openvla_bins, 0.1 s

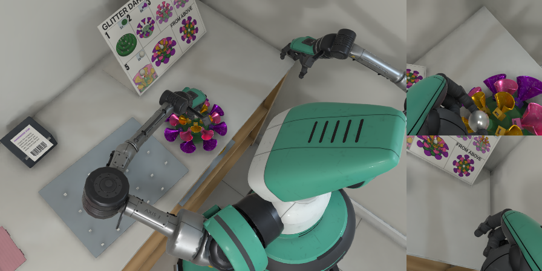R 291 -230 1150, -7 44 89, -59 -74 33, 52, tips 15 1 125, 15 92 126, 6 43 74, -10 40 66, -22 39 59. L -27 -77 1197, -7 43 90, -55 73 -40, 12, tips 15 -29 124, 15 -66 125, 6 -45 62, -10 -42 56, -22 -41 51. Camera 1938, 8 -44 -89

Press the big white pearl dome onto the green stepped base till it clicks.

128 128 128 128 128 128 137 128 128 128 128 128 128 128 128 128 128 128 128 128 128 128 128 129 129 128 128 128 0 128 128 128 128 128 128 128 128 128 128 128 128 128 128 128
